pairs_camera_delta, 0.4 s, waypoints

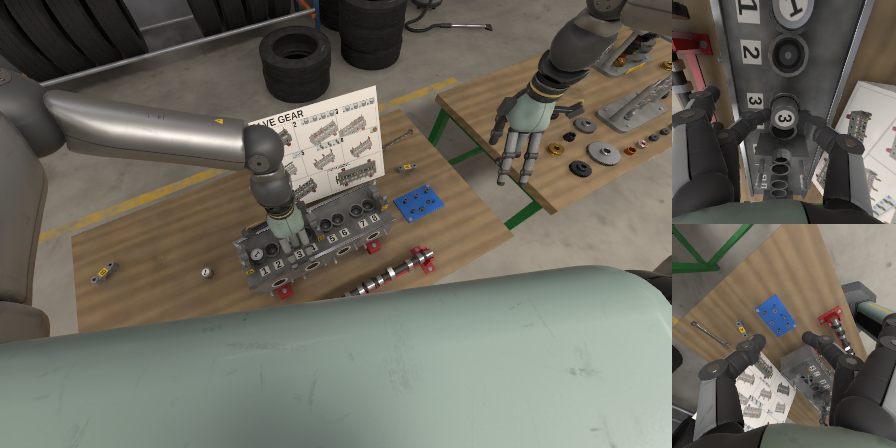R 381 -177 610, 0 45 89, -4 89 -45, 42, tips 0 -31 145, 23 103 129, 0 29 147, -23 102 129. L -118 32 683, 0 44 90, -45 -80 39, 27, tips 0 24 145, 23 -77 145, 0 -21 146, -23 -82 144. Base. Camera 783, 0 -44 -90

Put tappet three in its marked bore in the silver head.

R: position x=+0 y=+0 z=+0 grip=+1 thumb thumb_x=+0 thumb_y=-1 thumb_z=+0 index index_x=+0 index_y=+0 index_z=+0 middle middle_x=+0 middle_y=+0 middle_z=+0 ring ring_x=+0 ring_y=+0 ring_z=+0 | L: position x=+0 y=+4 z=+8 grip=-15 thumb thumb_x=+0 thumb_y=-4 thumb_z=-1 index index_x=+0 index_y=+0 index_z=+0 middle middle_x=+0 middle_y=+8 middle_z=-2 ring ring_x=+0 ring_y=+0 ring_z=+0 | base forward=+0 left=+0 turn_left=+0.0
